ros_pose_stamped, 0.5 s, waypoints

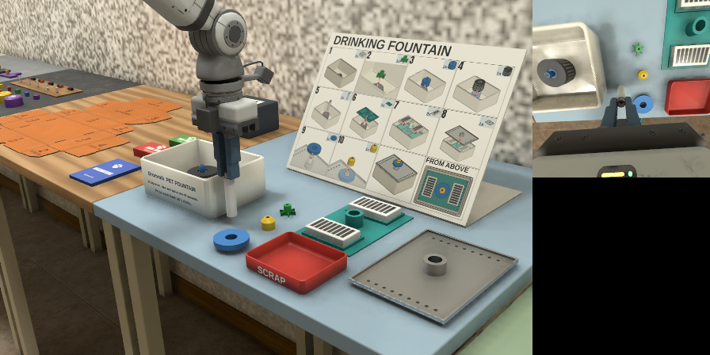R 606 104 102, -1 0 -100, 19 -98 0, 14. Camera 150 -690 444, 52 77 -37, 82 -57 -6
pose: {position: {x: 0.6060, y: 0.1041, z: 0.1016}, orientation: {x: -0.995, y: -0.095, z: 0.004, w: 0.002}}
gripper: {position: 0.0137}

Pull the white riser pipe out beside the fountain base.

pose: {position: {x: 0.6056, y: 0.1038, z: 0.0806}, orientation: {x: -0.995, y: -0.098, z: 0.002, w: 0.001}}
gripper: {position: 0.0000}
